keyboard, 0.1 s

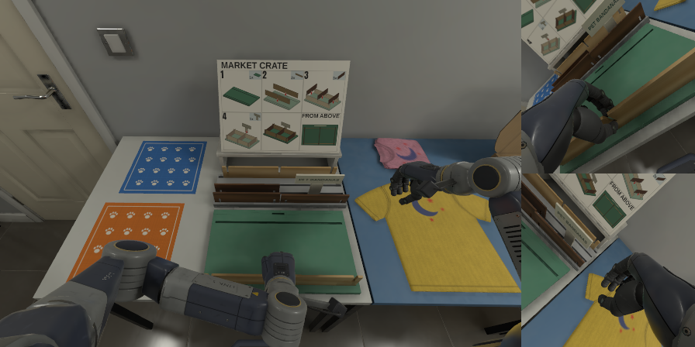R 357 521 363, 0 100 0, -24 0 97, 13, tips 15 33 124, 21 60 125, 4 61 125, -12 62 122, -28 63 109. L 55 660 205, -2 100 7, -7 7 -100, 13, tips 15 -33 124, 23 -61 125, 7 -61 125, -10 -41 62, -22 -40 55. Base. Head 0 50. Camera 729, 0 76 64, 100 0 0

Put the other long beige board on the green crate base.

L> ring 0 0 1 little 1 0 1
